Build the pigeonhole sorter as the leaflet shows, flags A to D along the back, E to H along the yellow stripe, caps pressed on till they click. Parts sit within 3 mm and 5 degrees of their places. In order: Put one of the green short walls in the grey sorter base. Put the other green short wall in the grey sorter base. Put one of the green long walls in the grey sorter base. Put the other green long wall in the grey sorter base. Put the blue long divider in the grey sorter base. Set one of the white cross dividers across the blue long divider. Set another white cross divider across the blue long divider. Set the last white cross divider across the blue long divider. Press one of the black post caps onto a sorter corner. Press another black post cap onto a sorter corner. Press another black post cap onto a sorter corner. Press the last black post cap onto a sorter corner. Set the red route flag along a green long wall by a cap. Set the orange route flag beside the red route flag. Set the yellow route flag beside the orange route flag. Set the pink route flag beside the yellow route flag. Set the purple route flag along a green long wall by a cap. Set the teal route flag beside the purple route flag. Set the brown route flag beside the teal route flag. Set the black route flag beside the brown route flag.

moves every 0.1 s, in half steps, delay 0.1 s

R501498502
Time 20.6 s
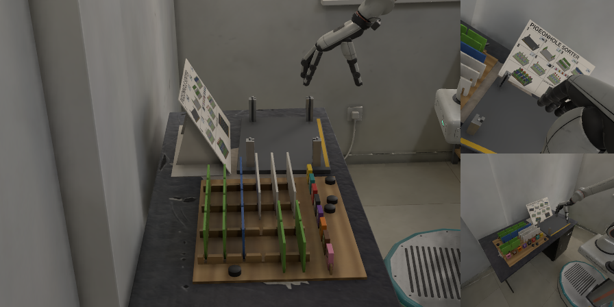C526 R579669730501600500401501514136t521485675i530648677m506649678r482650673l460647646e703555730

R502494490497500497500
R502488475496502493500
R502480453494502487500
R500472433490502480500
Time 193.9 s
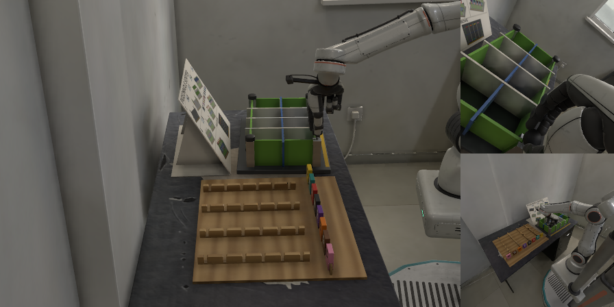C526 R565699706501600501504499600023t522543676i534586679m509589677r486561579l469559572e666604676

hold
R500508500
R499516498
R499520498
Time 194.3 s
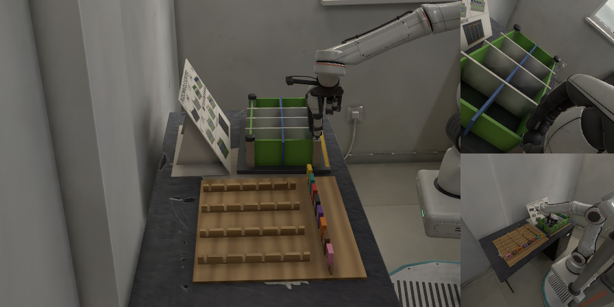C526 R564700706501600501503499600023t522543676i534586679m509589677r486561579l469559572e666604676

R502518499
hold
Ri498491497m500495499
hold
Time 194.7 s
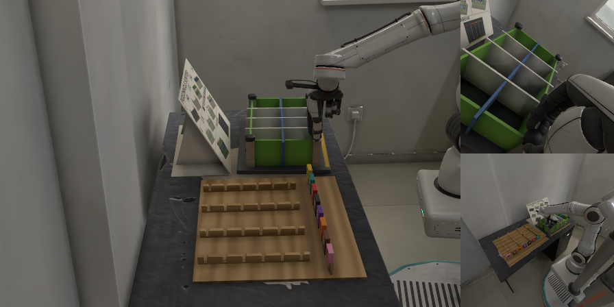C526 R564702706500600501503499600023t522543676i534586678m509588676r486561579l469559572e665604675

hold
R501500502
R501496502
R503494500
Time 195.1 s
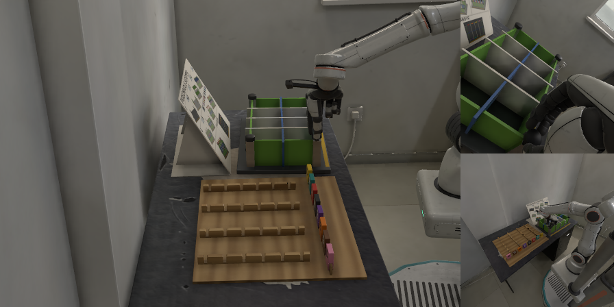C526 R564702706501600501504499600023t522543676i534586678m509589677r486561579l469559572e665604675

R504496502
R504502502
R501508502
R501510502
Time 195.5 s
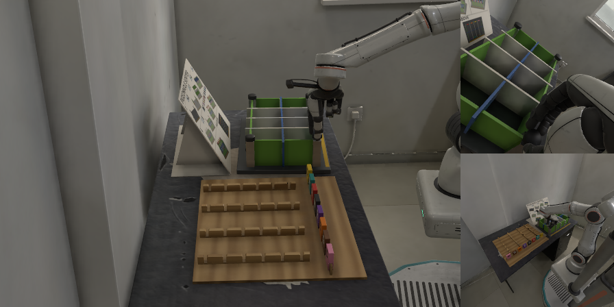C526 R565702706501600501503499600023t522543676i534586678m509589677r486561579l469559572e665604676

R501508502
R503504500
hold
hold
